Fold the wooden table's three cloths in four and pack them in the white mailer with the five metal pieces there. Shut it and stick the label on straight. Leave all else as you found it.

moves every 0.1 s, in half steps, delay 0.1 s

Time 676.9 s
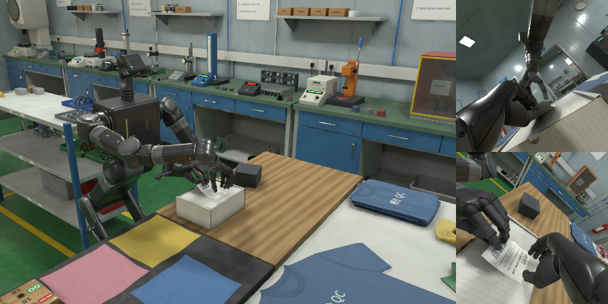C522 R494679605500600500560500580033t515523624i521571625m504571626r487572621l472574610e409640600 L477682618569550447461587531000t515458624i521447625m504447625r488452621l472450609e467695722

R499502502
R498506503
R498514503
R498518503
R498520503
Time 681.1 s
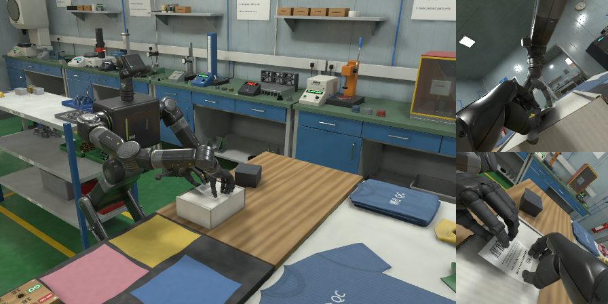C522 R495685605500600500561500579033t515522624i521571625m504571625r487572621l472574610e408643600 L477682618569550447461587531020t515473624i521438625m504438625r488438622l472435609e467695722

Lt499498500
Lt499498500
Lt500498500
L494498505499500502500t500498500
L489496509t500498500
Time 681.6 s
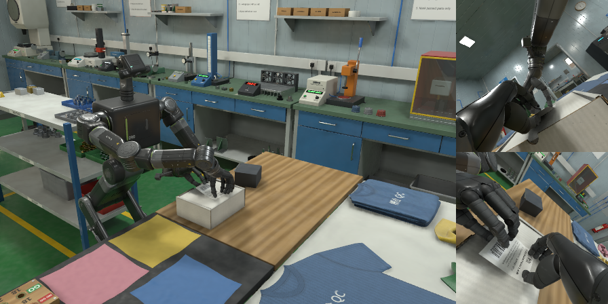C522 R494685605500600500561500579034t515522624i521571625m504571625r487572621l472574610e408643600 L477682618569550447461587531018t515470624i521438625m504438625r487437621l472435609e466695722

L480494515
Rt499500500 L475490519t500498500
Rm500503501 L472488522
L476488520t500499499
Rm501502501 L483488520502500501500e502502504
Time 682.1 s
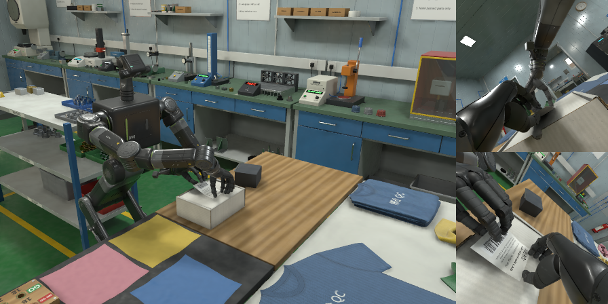C522 R494685605500600500561500579035t515522624i521571625m503573626r487572621l472574610e408643600 L473681621568550447460587530016t515468625i521438625m504438625r487437621l472435609e465697723

L488484521e505498506
Rm500501500 L494480525e508498510
L495476528e505498513
L499478526500500503500t500500501e506498512
Rm500500501 L501480520t500501501
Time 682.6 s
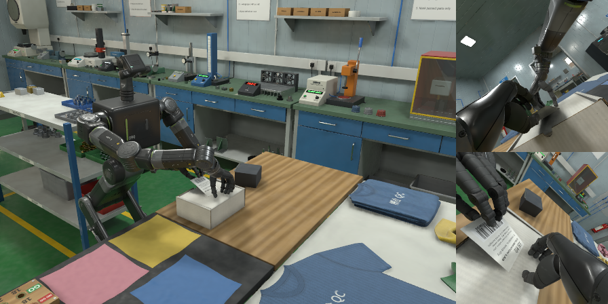C522 R495685605501600500561500579034t515522624i521571625m504573625r487572621l472574610e408643600 L470677626568551447460586531015t515468624i521438625m504438625r487437621l472435609e466697726

L501488513
hold
L499498502
hold
Rm501500500
